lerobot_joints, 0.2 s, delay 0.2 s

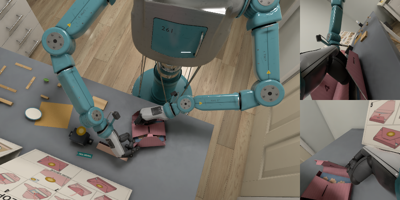R joints 73 36 -98 75 132 -20 7, 545 -70 847, -28 74 -61, 96 22 -17, 0, tips 21 44 80, 17 50 125, 6 44 74. L joints 67 24 -102 99 -7 -20 59, 446 -80 835, 34 -35 -87, -25 86 -45, 0, tips 21 -44 80, 17 -48 124, 6 -43 75. Torso joints 310. Base. Camera 718 -29 1733, -40 -3 -92, -19 98 5
{"right_j1.pos": 73.4, "right_j2.pos": 36.3, "right_j3.pos": -98.3, "right_j4.pos": 74.8, "right_j5.pos": 132.0, "right_j6.pos": -20.5, "right_j7.pos": 6.7, "right_grip.pos": 0, "right_thumb_x.pos": 20.9, "right_thumb_y.pos": 43.7, "right_thumb_z.pos": 80.4, "right_index_x.pos": 16.8, "right_index_y.pos": 50.1, "right_index_z.pos": 125.2, "right_middle_x.pos": 6.4, "right_middle_y.pos": 43.6, "right_middle_z.pos": 74.1, "left_j1.pos": 67.2, "left_j2.pos": 24.4, "left_j3.pos": -101.8, "left_j4.pos": 98.9, "left_j5.pos": -7.0, "left_j6.pos": -20.4, "left_j7.pos": 59.5, "left_grip.pos": 0, "left_thumb_x.pos": 21.1, "left_thumb_y.pos": -43.7, "left_thumb_z.pos": 80.4, "left_index_x.pos": 17.3, "left_index_y.pos": -47.6, "left_index_z.pos": 124.4, "left_middle_x.pos": 6.3, "left_middle_y.pos": -43.1, "left_middle_z.pos": 74.5, "t1.pos": 309.8, "forward.pos": 0.0, "left.pos": 0.0, "turn_left.pos": 0.0}

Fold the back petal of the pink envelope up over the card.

{"right_j1.pos": 73.9, "right_j2.pos": 39.1, "right_j3.pos": -100.1, "right_j4.pos": 79.7, "right_j5.pos": 130.6, "right_j6.pos": -18.3, "right_j7.pos": 8.5, "right_grip.pos": 0, "right_thumb_x.pos": 20.9, "right_thumb_y.pos": 43.8, "right_thumb_z.pos": 80.1, "right_index_x.pos": 18.2, "right_index_y.pos": 42.9, "right_index_z.pos": 122.6, "right_middle_x.pos": 6.5, "right_middle_y.pos": 43.6, "right_middle_z.pos": 74.0, "left_j1.pos": 67.0, "left_j2.pos": 24.1, "left_j3.pos": -102.1, "left_j4.pos": 98.2, "left_j5.pos": -6.9, "left_j6.pos": -20.4, "left_j7.pos": 59.5, "left_grip.pos": 0, "left_thumb_x.pos": 21.6, "left_thumb_y.pos": -44.0, "left_thumb_z.pos": 80.1, "left_index_x.pos": 16.3, "left_index_y.pos": -47.6, "left_index_z.pos": 124.4, "left_middle_x.pos": 6.0, "left_middle_y.pos": -43.8, "left_middle_z.pos": 75.3, "t1.pos": 309.4, "forward.pos": 0.0, "left.pos": -0.1, "turn_left.pos": 0.0}
